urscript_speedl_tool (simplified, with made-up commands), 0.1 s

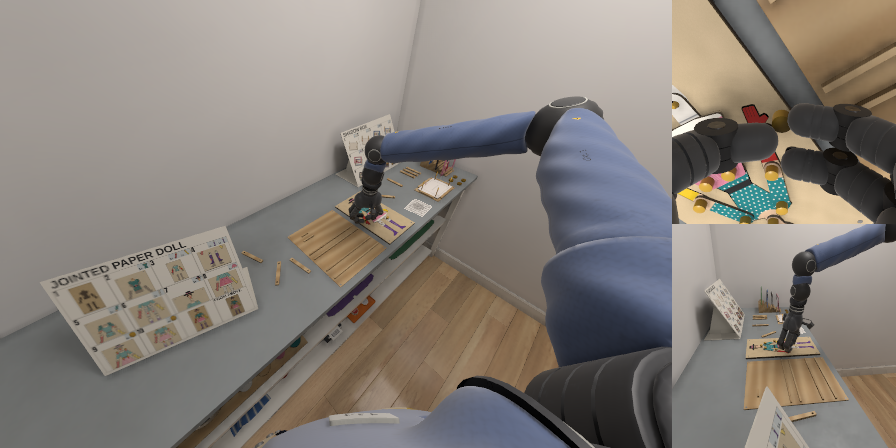R 125 686 742, -2 98 17, -99 0 -11, 3, tips 0 -15 159, 15 12 161, -15 9 159. Base. Camera 728, 0 69 72, 100 0 0

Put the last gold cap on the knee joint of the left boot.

speedl(in_tool([-0.045, -0.216, 0.045, 0.04, 0.02, 0.14]), a=5)
rq_move(255)
set_thumb([0.000, 0.000, 0.000])
set_index([0.000, 0.000, 0.000])
set_middle([0.000, 0.000, 0.000])
set_base([0.000, 0.000, 0.00])
